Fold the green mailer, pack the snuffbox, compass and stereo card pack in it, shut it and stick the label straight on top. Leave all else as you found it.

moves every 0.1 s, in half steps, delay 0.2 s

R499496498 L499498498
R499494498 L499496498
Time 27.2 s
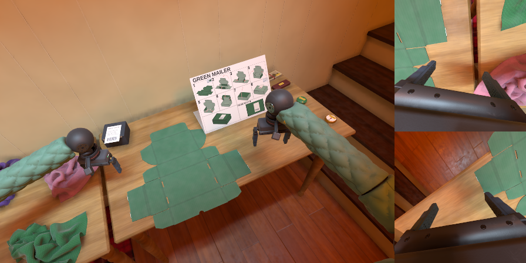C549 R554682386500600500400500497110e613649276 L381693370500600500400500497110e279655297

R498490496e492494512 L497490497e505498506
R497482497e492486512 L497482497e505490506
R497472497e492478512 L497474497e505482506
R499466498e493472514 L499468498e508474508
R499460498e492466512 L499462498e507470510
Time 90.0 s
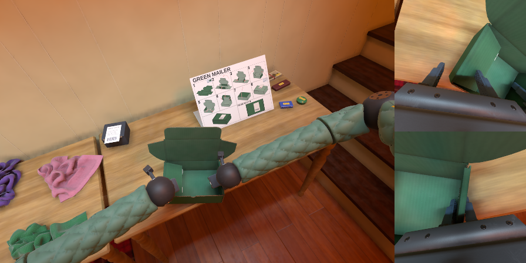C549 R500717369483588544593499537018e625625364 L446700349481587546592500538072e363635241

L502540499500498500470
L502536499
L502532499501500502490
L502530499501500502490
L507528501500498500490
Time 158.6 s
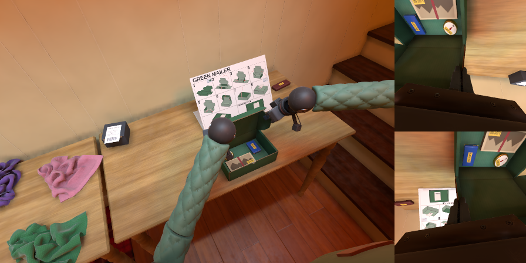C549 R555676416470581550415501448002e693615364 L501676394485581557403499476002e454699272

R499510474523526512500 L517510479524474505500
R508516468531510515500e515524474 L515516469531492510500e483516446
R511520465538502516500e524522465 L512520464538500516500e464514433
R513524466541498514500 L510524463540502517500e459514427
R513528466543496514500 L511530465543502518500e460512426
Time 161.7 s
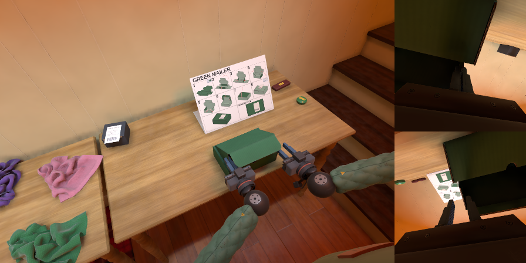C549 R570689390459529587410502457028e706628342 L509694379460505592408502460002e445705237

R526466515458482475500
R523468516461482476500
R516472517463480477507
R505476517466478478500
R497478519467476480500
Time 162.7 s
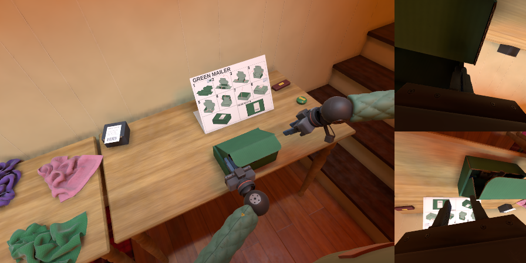C549 R573677401458585531436497423045e712598348 L509694379460505592408501460002e445705237

R449486529460450483500
R440484533455444483510
R431490533452442486500
R423500528453444493503
R412520519455450507500
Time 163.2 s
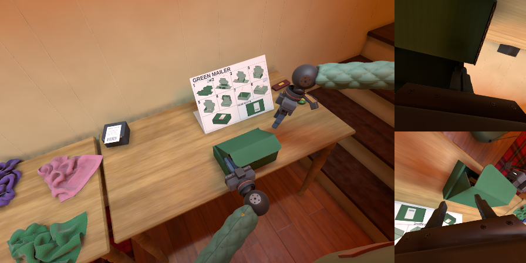C549 R559674410468592479475470408066e690605370 L509694379460505592408502460002e445705237

R402540511459458521503
R397558504460466529500
R398560502464474531500e373586535
R414552499471480528500e388572524
R438536499480486520500e412554515
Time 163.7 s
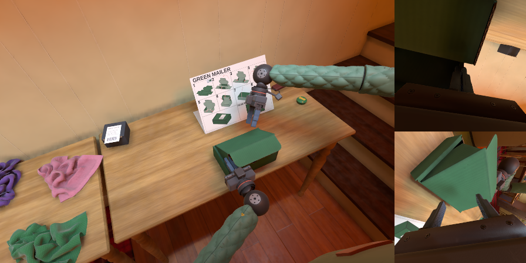C549 R533686414470570435517437425072e657625385 L509694379461505592408501460002e445705237

R468518497490492511500e447532508
hold
hold
hold
hold
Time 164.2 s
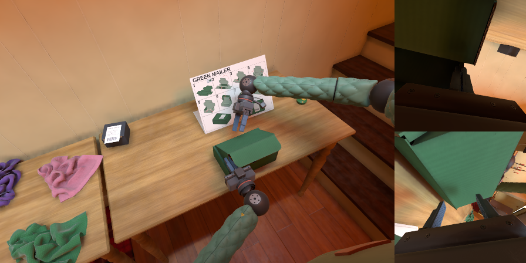C549 R525691413469560426528432433072e646631387 L509694379461505592408502460002e445705237

hold
R499496498
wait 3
R500502496499500498503
R503510492497500499505 L499498498500500500525
R505522487496500500500
R506526484495500498500
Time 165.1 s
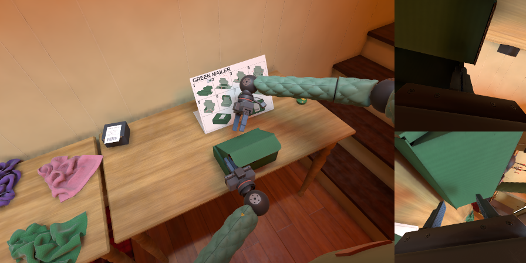C549 R525692413469560426528431433072e646632387 L509694379461505592408501460002e445705237

R506524484 L499496498
R503518488497500497500 L500496496
L506496480501498497500
L517494460
L529490437496502495500e509504470
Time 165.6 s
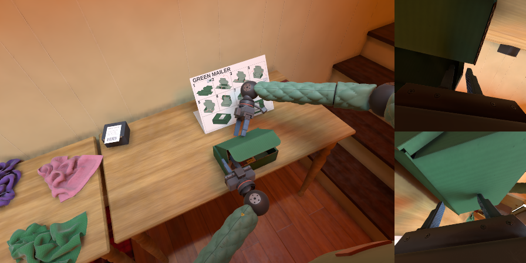C549 R527697411470557423527428436077e646635385 L510694379460505592408502460027e446706236

R500498496 L535484421488504492500e507504462
L540470417468510477500e513506466
L549456423446518463488e532512479
L551446458437522456500e581524505
L552444490434520455473e606526551
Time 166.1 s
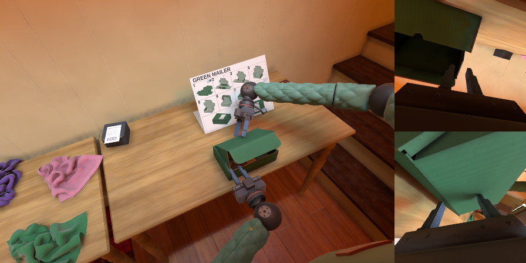C549 R527698411470557423527428436077e646635385 L519689361467525591407507464027e450708226

L552446518434518455500e610516604
L553448536437518456500e610502635
L551466545443516460500e609494627
L549486546452514467500
L543504547462510473500
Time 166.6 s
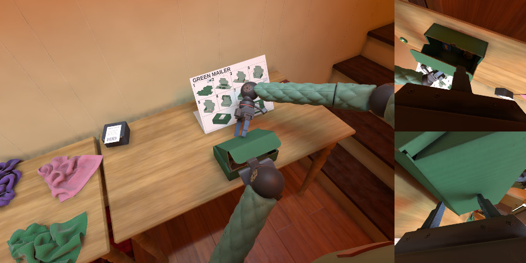C549 R527698411470557423527428436077e646635385 L534676364507581558409529471000e478711249

L537516543468508477500
L524524533480506485500
L509530520490502493500
L498534514
L495532513
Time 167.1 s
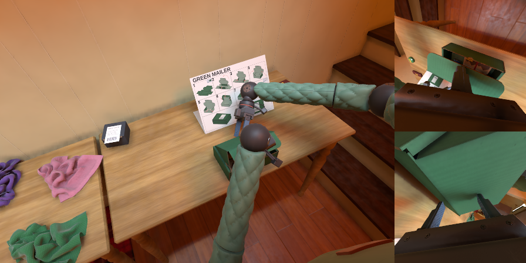C549 R527698411470557423527428436077e646635385 L542680375525590537412537469000e492708261

L492528517
L489526520
L486522528
R499498498 L486516528
R500500496508500503500 L490516517
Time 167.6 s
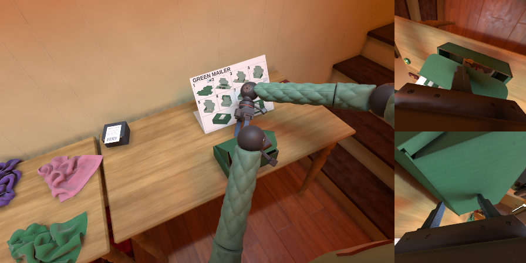C549 R527698410470557423527428436077e646635385 L540688379525590536413537468000e491708261

R500504491516500506500 L496520502
R502506490518500507500 L501526493
R502506490521500508497 L502528490
R502508490524500509500 L502530490
R502508490524500509500 L502528490
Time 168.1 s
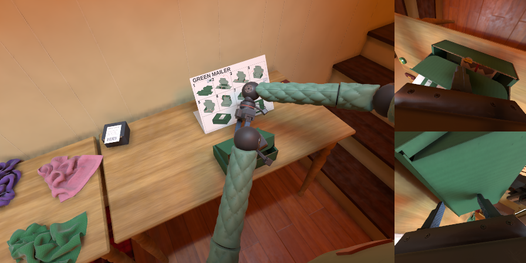C549 R527699410467563429529436429077e651634384 L539695382525590536413537468000e490709259

R501506493516500506500 L501520493
hold
hold
hold
hold
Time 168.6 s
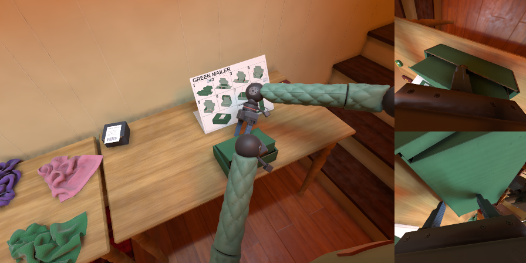C549 R527700409463569438532447422074e655633382 L540700380525590536413537468000e489710255

hold
R499502494507500501500e499496503 L503488488
R499504494512500503500 L506478475
R499504494516500506500 L506466460
R501506493518498507500 L493458450
R501506493521500508500 L454456450
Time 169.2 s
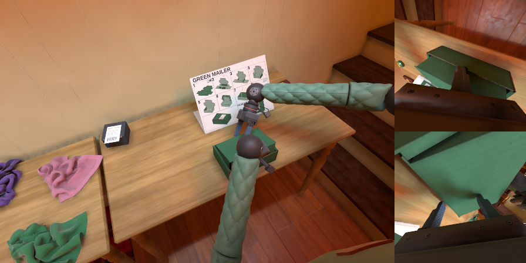C549 R527700409462572442534453418074e657632382 L541697376525590536413537468000e490711253

R500506496523500507500 L412462456
R498508496521500508500 L390466459
R498506496518500507500 L386466465501502502500e428496486
R499506498518500507500 L383472473501506508500
R499504498518500505500 L383480484503512516510
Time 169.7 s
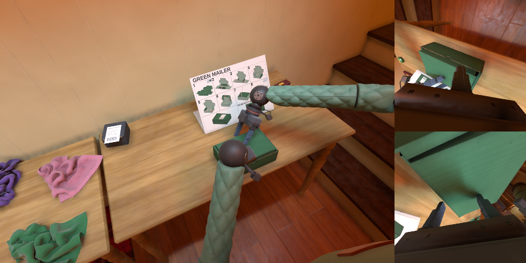C549 R527702409456578456537470412074e662632379 L520687365525590536412537469000e478711246

R500506496516500506500 L383490497507518525507
R500504496513500505500 L378496511511522535503
R501504497508500503500 L379502519512526541500
R501498497503500501503 L376504522512528543506
R499484498499500498500 L377506524512530543500
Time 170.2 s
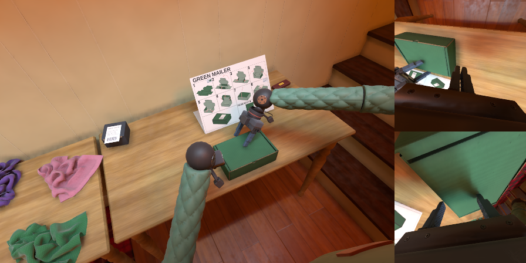C549 R527703409453581465538482409074e666631377 L488685365508591540402514487005e447705245

R500468500497502497500 L379506523512530543504
R506456504494514492500e499478512 L377504524513530544500
R514456507493528484493 L383506522515528544503
R524462509494544476500 L376506522513530544500
R531474510496558471487 L379504523512530543503
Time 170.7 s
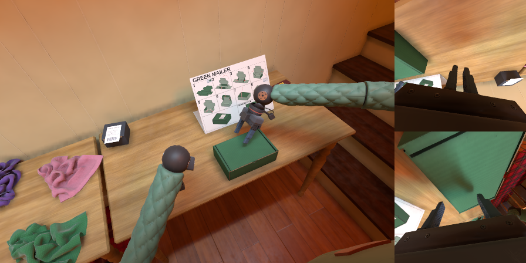C549 R529696410454582466527476407076e668627378 L455687372484585551404474513017e415690238

R535482511500564470500 L380504525514528542500
R536484512500564470493 L379506523515528544503
R535484511499564468500 L376508522513530544500
R534482513499566468493e494478511 L377508524513530544503
R534482513499566468500e487480515 L375506525513530544500
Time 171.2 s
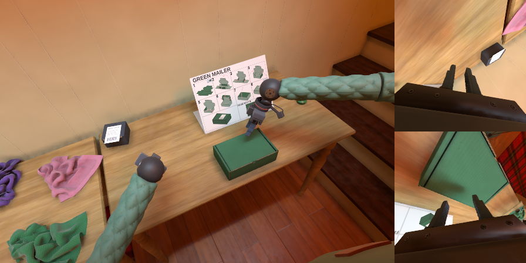C549 R538691413466593487467475409056e674619378 L423690378469568566429437532023e394673226

R534482511499564468493e481486517 L381506522514530542503
R535484511499566468500e475494518 L377506524514530542500
R535484511499564468497e473496518 L380508525512530543504
R530484509499552474500e473494518 L383508528512528543500
R522488505498538481500 L393508535513526538500
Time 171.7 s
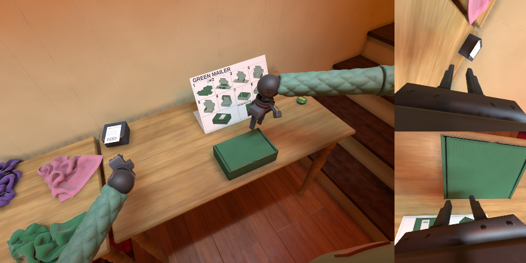C549 R547687417491600500416493446039e672614381 L390692385466547582470412538033e382658217

R512492503498520490500 L423514558510520526500
L450518579505512517500
L477518580
L492512565
L502504534
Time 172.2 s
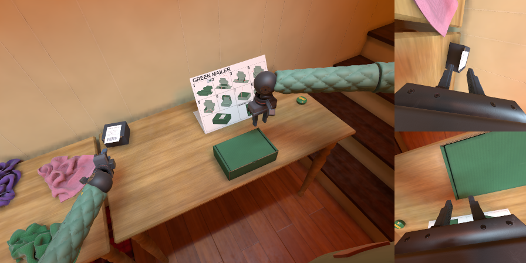C549 R550686418500600500408500462039e670613382 L370696401471534589496406534033e381657227

L504498509
hold
hold
hold
hold
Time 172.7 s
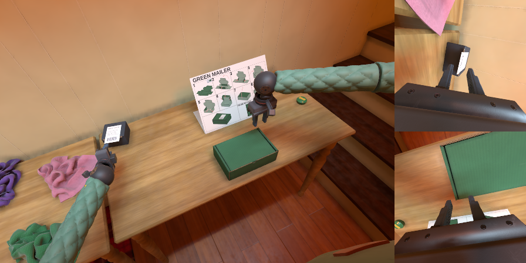C549 R550685418500600500408500461039e670613382 L370697406470534589496406534033e382658231

R502500499 L503498501
R502500499 L503498501
hold
hold
L500500511
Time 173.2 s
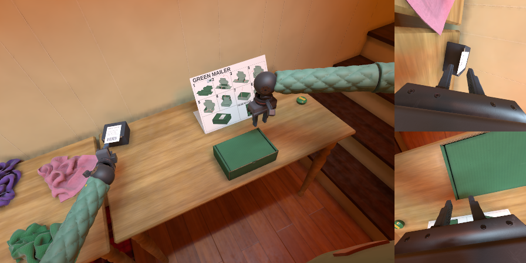C549 R550686418500600500408500461039e670613382 L371698406470534589496406534033e383659232

L499504527
R502498499 L495508544
L495512553
L495510548
L497508538
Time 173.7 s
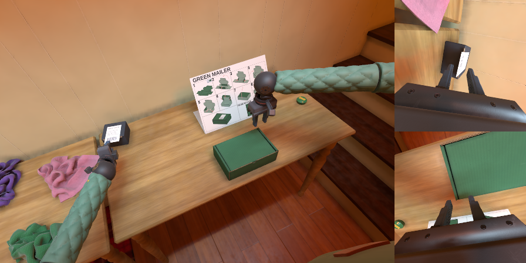C549 R550686418500600500408500461039e670613382 L369700415471534589496406534033e385660241

L496504530
L499504527
L498500516
L500498504
hold
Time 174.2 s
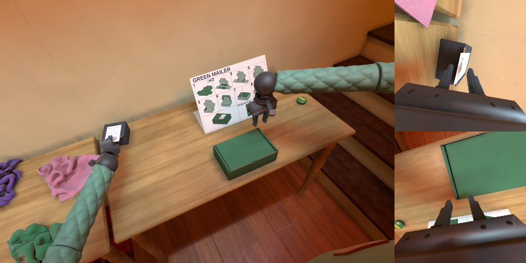C549 R550686418500600500408500461039e670613382 L368702424470534589496406534033e388661249

L501498497500500500467
hold
hold
hold
hold
hold
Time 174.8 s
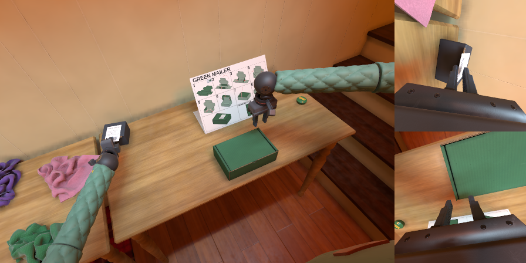C549 R550686418500600500408500461039e670613382 L368701424470533590496406534001e388661249

hold
hold
hold
L501498497
L501488497
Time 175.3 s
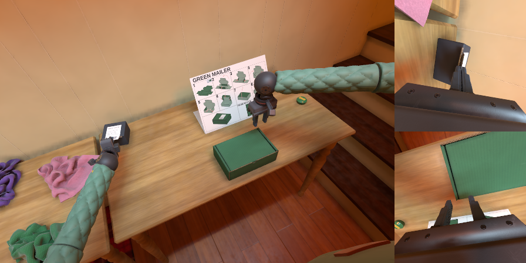C549 R550686418500600500408500461039e670613382 L368701424470532590496406533000e388662249

L502472495
L502456495
L504444485
L509436476
L514436468
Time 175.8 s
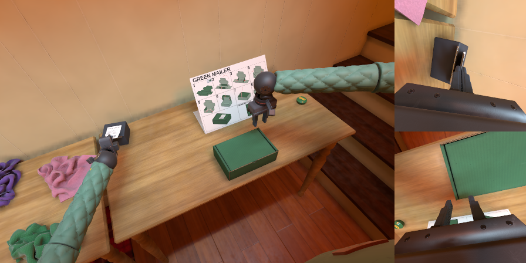C549 R550686419500600500408500461039e670613382 L368695424470534589496406534000e384656248

L517436464
L529444467
L546454471500498500500
L578470474500496500500
L602484479500496500500e523532507
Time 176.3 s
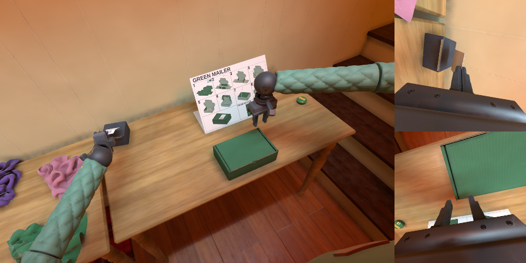C549 R550686418500600500408500461039e670613382 L374680416470534589495406534000e378651240

L618490480502496499500e531542517
L622494479502494499500e538548520
L624496480500494500500
L624496480500494500500
L621496481501494502500
